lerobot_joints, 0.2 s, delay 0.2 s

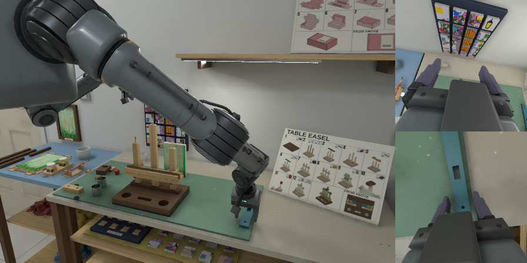R joints 42 37 -69 60 -40 -18 66, 564 -291 36, 31 14 -94, 42 -91 0, 56. L joints 14 31 -6 123 -53 -87 91, 549 331 395, 73 34 -60, 42 -91 0, 94. Torso joints 605. Base. Camera -152 -757 605, 68 68 -29, 71 -71 0
{"right_j1.pos": 41.9, "right_j2.pos": 36.8, "right_j3.pos": -69.0, "right_j4.pos": 59.8, "right_j5.pos": -39.9, "right_j6.pos": -18.5, "right_j7.pos": 66.2, "right_grip.pos": 60, "left_j1.pos": 13.7, "left_j2.pos": 31.1, "left_j3.pos": -5.9, "left_j4.pos": 122.9, "left_j5.pos": -52.6, "left_j6.pos": -86.9, "left_j7.pos": 91.4, "left_grip.pos": 100, "t1.pos": 605.0, "forward.pos": 0.0, "left.pos": 0.0, "turn_left.pos": 0.0}

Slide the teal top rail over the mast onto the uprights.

{"right_j1.pos": 41.6, "right_j2.pos": 35.5, "right_j3.pos": -69.3, "right_j4.pos": 57.3, "right_j5.pos": -38.7, "right_j6.pos": -17.7, "right_j7.pos": 65.1, "right_grip.pos": 17, "left_j1.pos": 13.7, "left_j2.pos": 31.1, "left_j3.pos": -5.9, "left_j4.pos": 122.9, "left_j5.pos": -52.6, "left_j6.pos": -86.8, "left_j7.pos": 91.4, "left_grip.pos": 100, "t1.pos": 605.0, "forward.pos": -0.1, "left.pos": -0.1, "turn_left.pos": 0.0}
